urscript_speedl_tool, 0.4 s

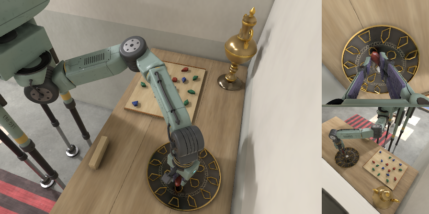R 69 732 301, 0 100 1, -72 -1 69, 21. Base. Camera 794, 0 76 65, 100 0 0

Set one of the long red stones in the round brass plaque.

speedl(in_tool([0.006, -0.011, 0.027, 0.01, 0.00, -0.07]), a=5)
rq_move(255)
set_base([0.000, 0.000, 0.000])
